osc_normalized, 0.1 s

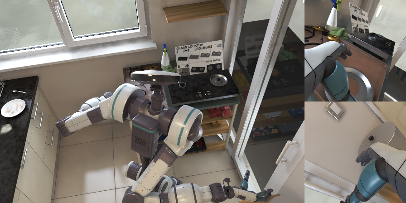R 83 -616 249, 95 -27 -17, -29 -95 -12, 119, tips 21 -14 152, 30 130 154, 6 130 155. L 395 404 44, 7 -79 -61, -99 0 -12, 119, tips 21 33 141, 29 -148 141, 6 -148 142. Base. Camera -701 -526 1660, 54 39 -74, 51 -86 -8

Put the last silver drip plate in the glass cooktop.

[0.000, 0.000, 0.000, 0.000, 0.000, 0.000, -1.00, 0.000, 0.000, 0.000, 0.000, 0.000, 0.000, 0.000, 0.000, 0.000, 0.002, 0.002, -0.043, 0.006, 0.005, -0.003, -1.00, 0.000, 0.000, 0.000, 0.000, 0.000, 0.000, 0.000, 0.000, 0.000, 0.000, 0.000, 0.000]
